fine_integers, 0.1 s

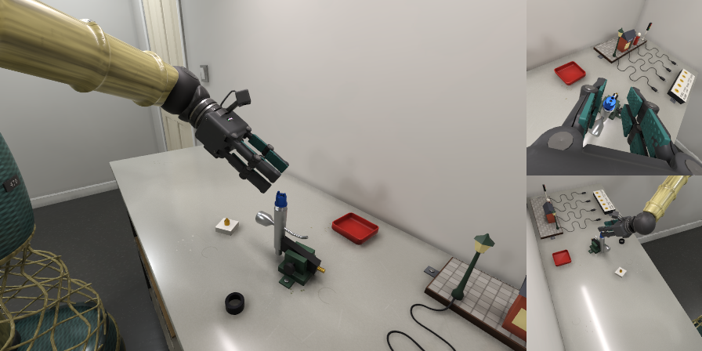R 798 -386 1048, 61 -53 -59, -66 -75 0, 36. Camera 655 -761 1225, 30 86 -42, 95 -32 1
79783,-38566,104767,23835,-8972,12170,3560

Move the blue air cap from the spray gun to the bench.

80446,-39164,103956,23845,-8977,12154,3560
